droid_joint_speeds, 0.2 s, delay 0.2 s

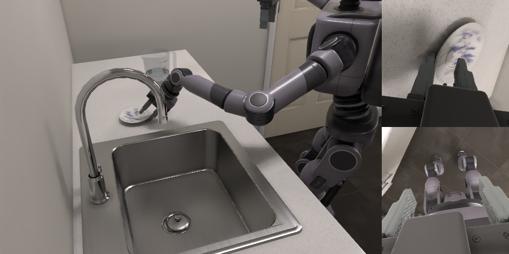R joints 114 7 -75 89 -65 107 -91, 341 3 1183, 0 0 -100, 0 -100 0, 94. L joints 52 52 -43 75 -135 60 -59, 629 470 937, 64 16 -75, 72 20 66, 31. Torso joints 391. Camera -22 1322 1549, 41 -74 -54, -88 -47 -3

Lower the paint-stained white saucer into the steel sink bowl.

[0.00, 0.00, 0.00, -0.01, 0.00, 0.00, 0.00, 0.00, 0.00, 0.00, 0.00, -0.01, 0.00, 0.00, 0.00, 1.00, 0.000]
